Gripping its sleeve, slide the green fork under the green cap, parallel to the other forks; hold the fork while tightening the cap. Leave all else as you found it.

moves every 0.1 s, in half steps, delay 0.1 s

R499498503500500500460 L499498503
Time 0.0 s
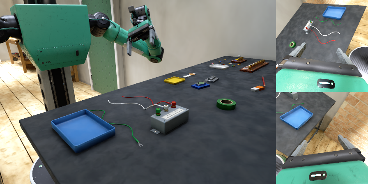C521 R392542358568559456479458412110e275552406 L498530459497566425417541539110e523554567

R514498503501504497460
R537500502502508496460
R567502499504514492460
R588502500507520488460
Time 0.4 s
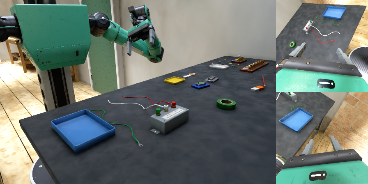C521 R400543358567558453473460412039e283555401 L498530459497566425417541539110e523554567

R601502501506522487472
R604502501506524487500
R602502502508524487500
R600504503508522487500
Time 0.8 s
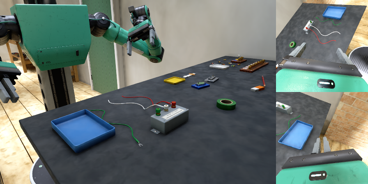C521 R422544357563555445454469417011e313569394 L499530459497566425417541539110e523554567

R598506503506522487500
R592506502504522488500e609524502
R590508503507520488500e566458454
R588510502507518488500e528388408
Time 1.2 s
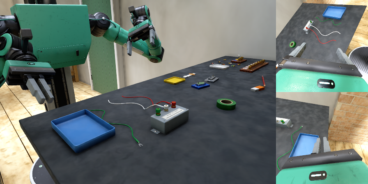C521 R444545357558552437439478424011e336570390 L499530459497566425417541539110e523554568

R578514499507518488500e525360403
R582518497508520487500e551362421
R589520497508522487500e580384447
R594522498510522489500e600406470
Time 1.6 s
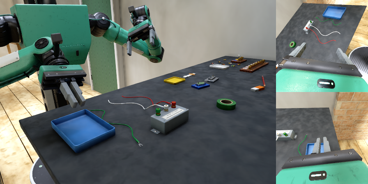C521 R464549357552550430425487435011e347542373 L498530459497566425417541539110e523554567

R595526500510522489500e607432492
R593532499508522487500e608452508
R589538501508522487500e606466519
R573544502506516491500e587484524
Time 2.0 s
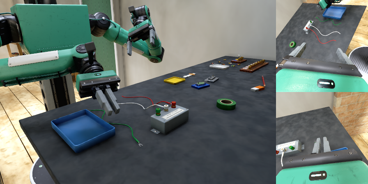C521 R482554356545549425416496447011e365532372 L499530459497566425417541539110e523554567

R554546503e562494522
R532546501e536500515
R514538500e518504510
R503522501e508502504
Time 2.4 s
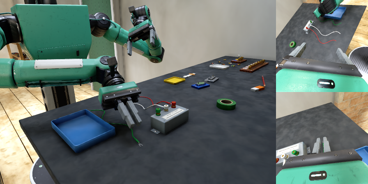C521 R494565356542549424413499451011e380530377 L499530459497566425417541539110e523554567

R497508499502500499500
hold
hold
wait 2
R496496501
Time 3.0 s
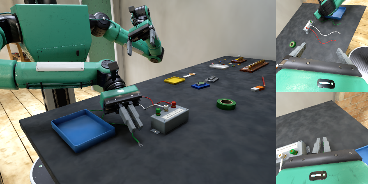C521 R494566356542550424413500451011e380530377 L499530459497566425417541539110e523554568

R494496502
hold
hold
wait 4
R498512497
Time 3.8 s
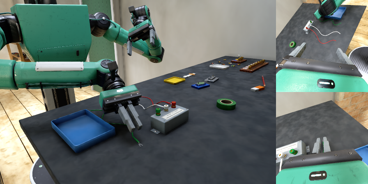C521 R493566356542550424413500451011e380530377 L499530459497566425417541539110e523554568

R497524495503502501500
R498526497e508502504
R497522499e507498503
R498514501e506496501
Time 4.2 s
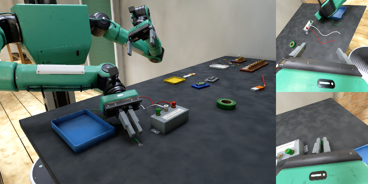C521 R494571355541551424412500452011e381530377 L499530459497566425417540539110e523554568

R497508502
R498502501
Re504488499
hold
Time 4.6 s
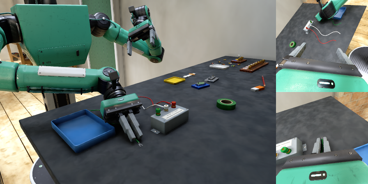C521 R494573355542551425412500452011e381529377 L499530459497566425417541539110e523554568

R497498499
hold
R497498499500500500489
hold
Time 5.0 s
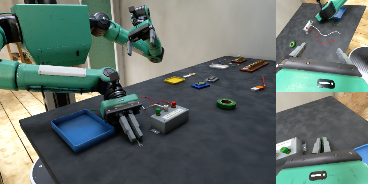C521 R494573355542551424412500452011e381528377 L499530459497566425417541539110e523554568

hold
hold
hold
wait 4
R498490504500498500500e501486497 L505502482501486504460
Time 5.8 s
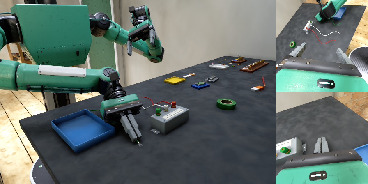C521 R494573355542551424412500452003e381528377 L499530459497566425417541539110e523554568

R498480508500496500500e501474494 L515504461504470509460
R499474517500494500500e506464494 L526508442507458514460
R501474528502492499500e508456495 L533512430508448519460
R506472539502490499500e513454498 L535514426508442519463
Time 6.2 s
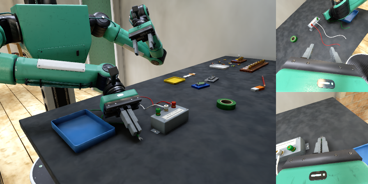C521 R494568359545550426415500448003e382520375 L504533448511570429405529514037e525556550

R506472546502490499500e513466501 L535512426508440519500
R506476549500490500500 L535514429508440519500e508476404
R508482552500488500500 L535516429509440521500e522448421
R509484554502488499500 L536516431509440521500e524434427
